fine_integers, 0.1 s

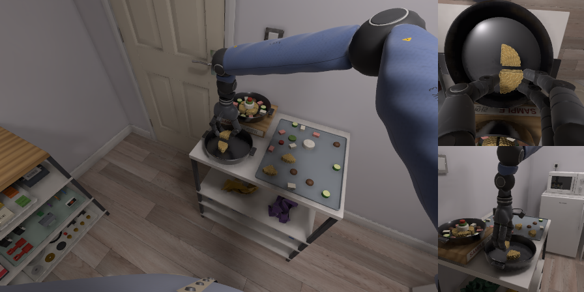R 783 217 77, 0 0 -100, 15 99 0, 38, tips 0 -32 177, 15 32 178, -15 23 178. Camera 132 24 741, 63 22 -75, 32 -95 0
78296,21688,7675,2320,31317,-31,3770,0,-3237,17654,1517,3235,17787,-1517,2330,17773

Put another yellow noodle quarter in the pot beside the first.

78764,21538,5439,2595,31309,-21,2303,0,-2712,17545,1517,2793,17703,-1517,1872,17691
